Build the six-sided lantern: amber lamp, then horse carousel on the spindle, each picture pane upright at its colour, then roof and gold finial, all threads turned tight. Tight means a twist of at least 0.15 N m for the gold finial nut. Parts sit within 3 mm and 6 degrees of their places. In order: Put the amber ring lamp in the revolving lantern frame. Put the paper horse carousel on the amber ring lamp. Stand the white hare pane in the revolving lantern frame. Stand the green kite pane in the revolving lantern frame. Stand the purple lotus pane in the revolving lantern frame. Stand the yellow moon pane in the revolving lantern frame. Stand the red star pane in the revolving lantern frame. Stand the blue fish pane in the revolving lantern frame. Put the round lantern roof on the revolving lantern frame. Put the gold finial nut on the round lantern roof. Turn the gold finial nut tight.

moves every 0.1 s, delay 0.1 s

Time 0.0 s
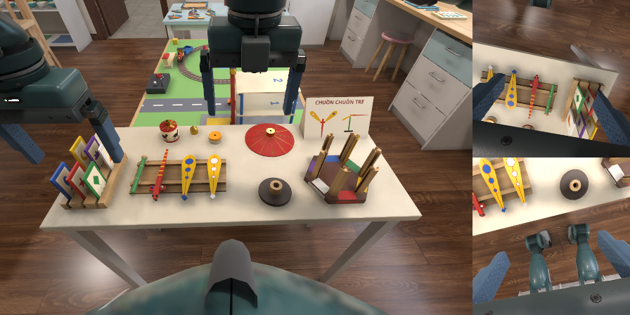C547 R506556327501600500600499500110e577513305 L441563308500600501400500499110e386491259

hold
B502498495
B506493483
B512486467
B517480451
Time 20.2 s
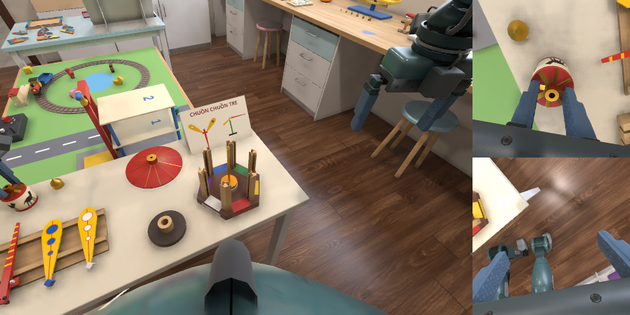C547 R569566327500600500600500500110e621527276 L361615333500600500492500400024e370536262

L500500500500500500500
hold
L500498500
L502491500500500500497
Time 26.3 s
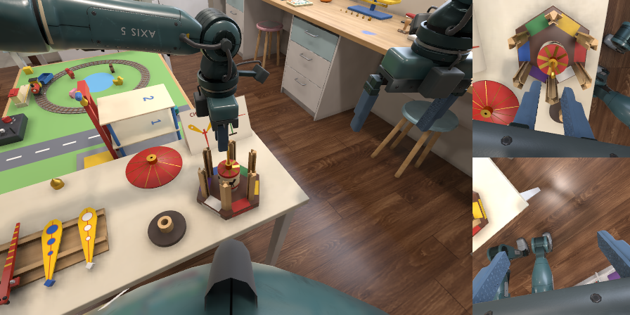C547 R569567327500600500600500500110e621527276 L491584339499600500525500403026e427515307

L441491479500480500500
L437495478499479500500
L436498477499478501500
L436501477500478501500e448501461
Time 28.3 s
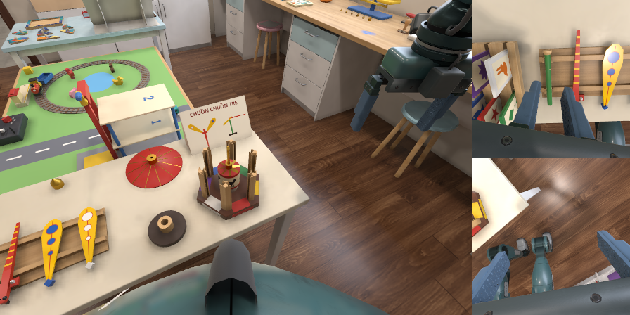C547 R569566327500600500600500500110e621527276 L361596295501600500598499522026e366550221

L453509484500485501500e502504494
L467506489500490501500
L482503495500494501500
L492501498
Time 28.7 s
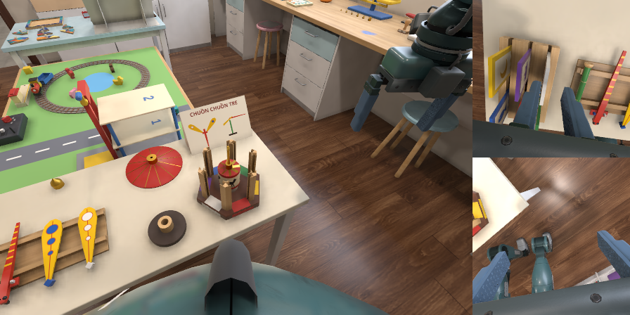C547 R569566327500600500600500500110e621527276 L344600289501600500591499541026e367553218

hold
hold
hold
L502505497500499501494
L503511495
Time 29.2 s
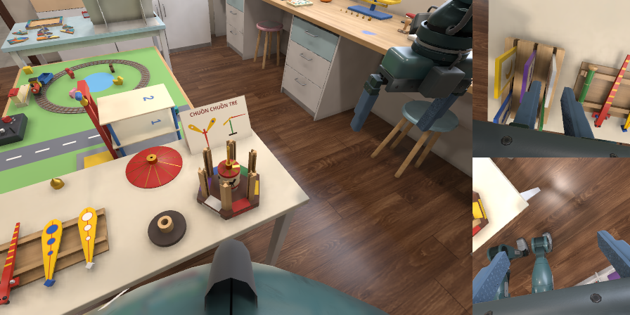C547 R569566327500600500600500500110e621527276 L343600289500600500591500542026e368553218

L502518495500499500500
L501521497
L501518498
L500512499
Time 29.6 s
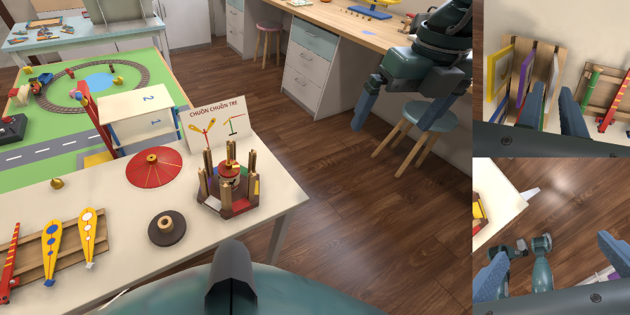C547 R569566327500600500600500500110e621527276 L344606287500600500590500543020e368553216

hold
L500502500
hold
hold
L500500500500500500480
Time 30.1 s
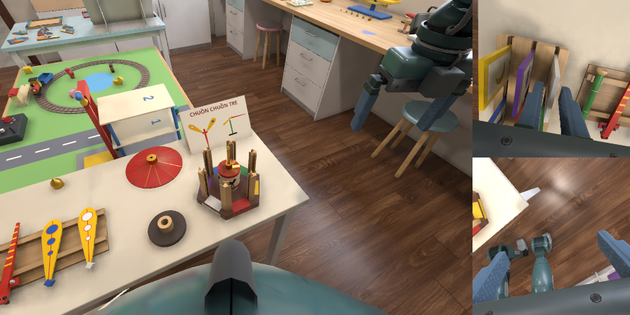C547 R569566327500600500600500500110e621527276 L344609287500600500590500543020e368553216

hold
hold
hold
hold
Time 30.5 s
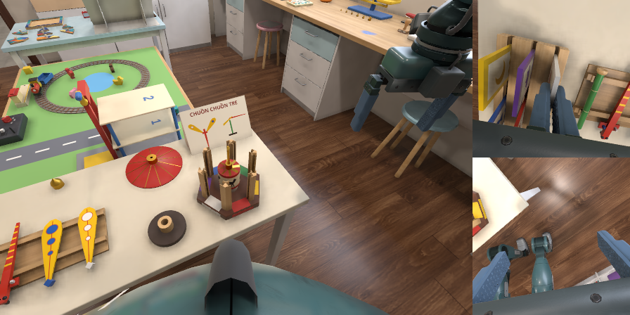C547 R569566327500600500600500500110e621527276 L344609287500600500590500543004e368553216

hold
L500499500
L500492500e500503502
L501483500e500502501
L504469502500498500500e499499503
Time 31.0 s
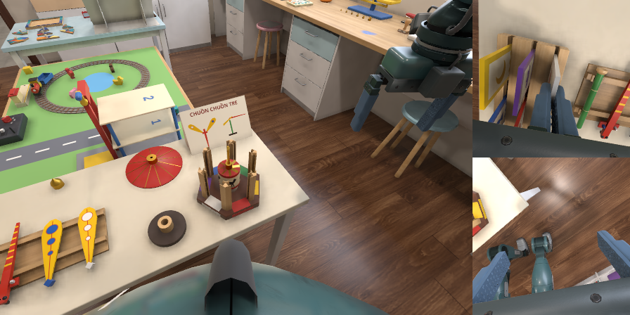C547 R569566327500600500600500500110e621527276 L344607287500600500590500543004e368554216

L511460504500497500500e498497505
L528462509500496500500e498496505
L544470514500495500500e497491506
L555477517499494500500
